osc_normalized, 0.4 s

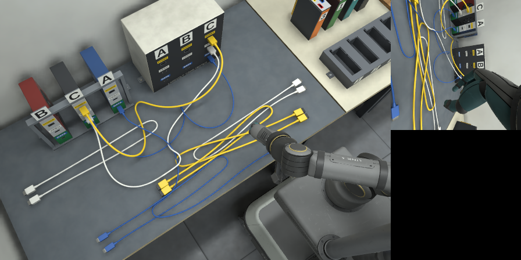R 313 177 166, 21 -49 -84, 93 36 2, 14, tips 13 20 104, 13 58 105, 6 36 62. Base. Camera 89 550 1127, 32 -21 -92, -55 -84 0

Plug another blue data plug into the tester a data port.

[-0.108, -0.024, -0.375, 0.030, 0.026, -0.381, 0.65, 0.000, 0.000, 0.000, 0.000, 0.000, 0.000, 0.000, 0.000, 0.000, 0.000, 0.000, 0.000]
